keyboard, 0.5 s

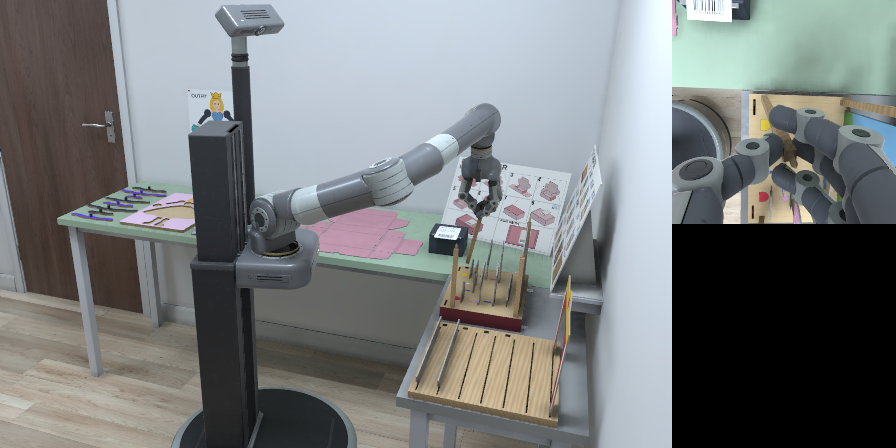R 435 605 1775, 11 98 17, 94 -5 -34, 6, tips 0 -12 174, 30 -4 174, 0 17 180, -30 0 174. Base. Camera 858, 0 35 94, 100 0 0

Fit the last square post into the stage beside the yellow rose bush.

> d1 f3 x6 middle 0 -1 -1
